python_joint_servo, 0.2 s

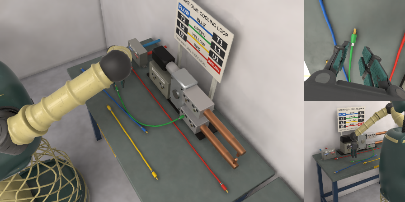R joints 122 14 47 107 -64 -53 1, 665 39 78, -1 -1 -100, 95 -32 -1, 36. Torso joints 646. Camera 228 -1034 1321, 34 54 -78, 85 -52 1
arm.servo_j([2.123, 0.243, 0.827, 1.871, -1.114, -0.922, 0.014])
arm.gripper.move(0.036)
torso.move(0.646)

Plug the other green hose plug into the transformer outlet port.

arm.servo_j([2.102, 0.233, 0.836, 1.874, -1.143, -0.913, -0.057])
torso.move(0.645)
